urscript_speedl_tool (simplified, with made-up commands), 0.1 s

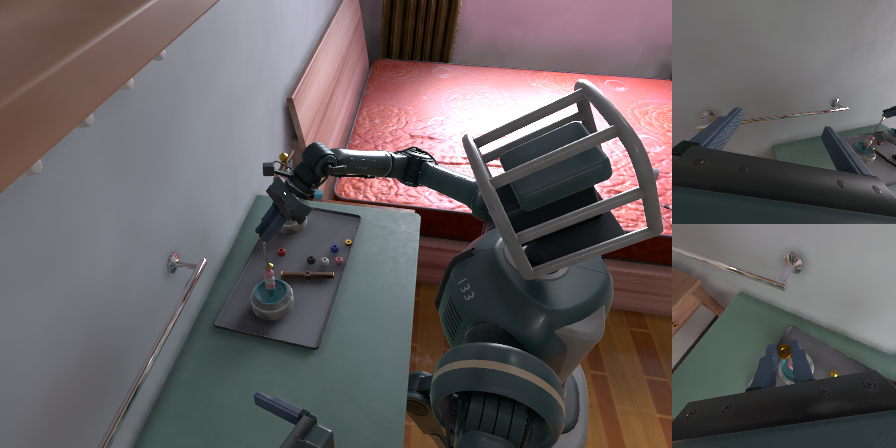R -165 728 766, -61 71 -36, -50 0 87, 19. L -134 611 263, -86 14 49, 51 16 85, 110. Base. Camera 1769, 0 68 74, 100 0 0

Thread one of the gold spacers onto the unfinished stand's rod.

right: speedl(in_tool([-0.012, 0.004, 0.009, 0.00, 0.00, 0.00]), a=5)
right: rq_move(255)
left: speedl(in_tool([0.000, 0.000, 0.000, 0.00, 0.00, 0.00]), a=5)
left: rq_move(0)
set_base([0.000, 0.000, 0.00])
